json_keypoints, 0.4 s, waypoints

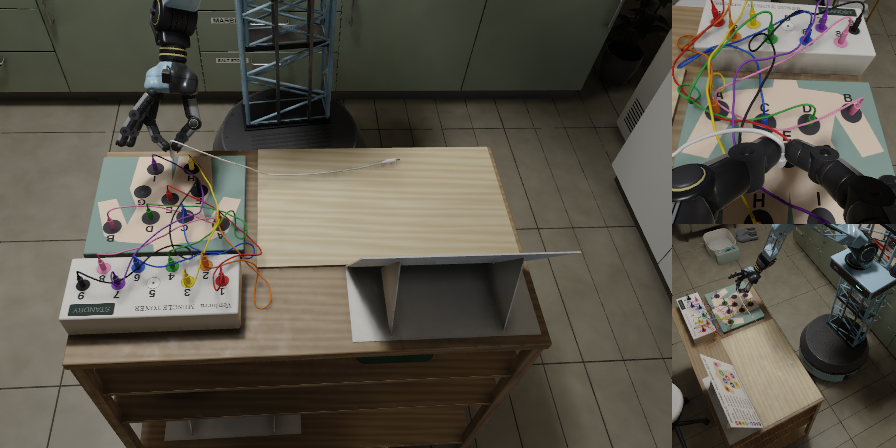R 681 -372 976, 69 -16 -70, -18 -98 5, 1, tips 0 -15 175, 30 100 175, 0 10 178, -30 96 176. Base. Camera 1691 -246 1970, -58 16 -80, 19 98 6
{"arm": {"points": [598.2, -352.3, 1060.4, 683.2, -361.7, 975.5, 679.3, -382.5, 976.6], "thumb": [0.0, -14.5, 175.4], "index": [30.3, 99.7, 174.7], "middle": [0.0, 9.9, 178.0], "ring": [-30.3, 95.6, 176.2]}, "base": [0.0, 0.0, 0.000]}

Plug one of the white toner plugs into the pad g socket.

{"arm": {"points": [604.1, -421.6, 1033.8, 690.4, -431.3, 950.4, 686.9, -450.9, 951.5], "thumb": [0.0, -6.9, 172.4], "index": [30.3, 99.4, 174.9], "middle": [0.0, -2.1, 173.0]}, "base": [0.0, 0.0, 0.001]}
